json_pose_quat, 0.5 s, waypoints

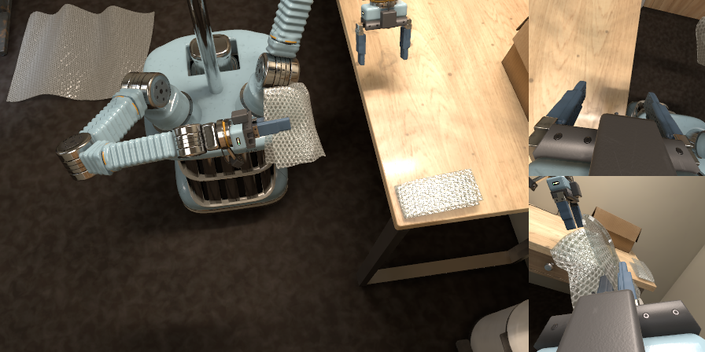R 399 175 964, 0 99 11, 82 -6 57, 9. L 254 435 963, 57 0 -82, -1 -100 0, 94. Camera 950 89 1930, -40 2 -91, 14 99 -4
{"right": {"position": [0.399, 0.175, 0.964], "rotation": [0.347, -0.309, -0.593, -0.658], "gripper": 0.009}, "left": {"position": [0.254, 0.435, 0.963], "rotation": [0.001, 0.954, -0.003, 0.299], "gripper": 0.094}}

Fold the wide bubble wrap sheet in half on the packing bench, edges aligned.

{"right": {"position": [0.391, 0.257, 0.966], "rotation": [0.159, -0.154, -0.690, -0.690], "gripper": 0.005}, "left": {"position": [0.255, 0.435, 0.963]}}
